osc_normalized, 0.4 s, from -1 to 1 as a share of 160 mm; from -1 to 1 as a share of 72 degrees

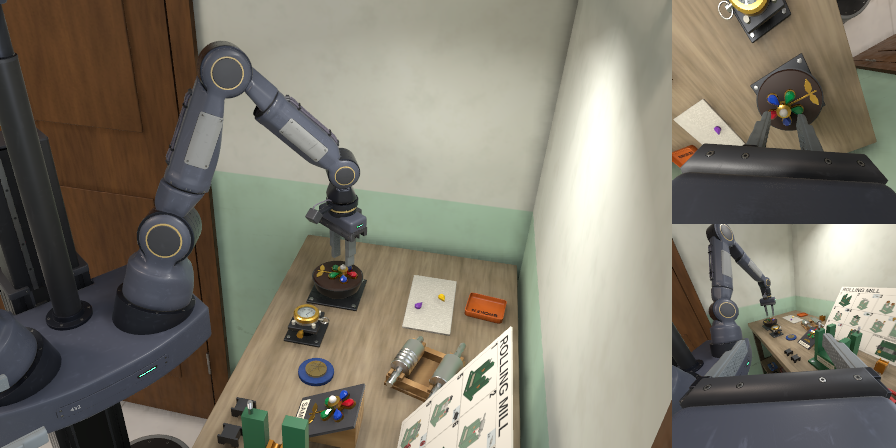R 382 -184 277, -7 100 -7, 100 7 -1, 110. L 211 538 105, 2 3 -100, -100 2 -2, 37. Camera 1036 -245 876, -63 58 -52, 67 74 2

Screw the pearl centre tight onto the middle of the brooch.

[-0.001, -0.002, 0.000, 0.000, 0.000, 0.000, -1.00, -0.068, -0.165, 0.265, 0.160, -0.116, 0.259, -0.11]
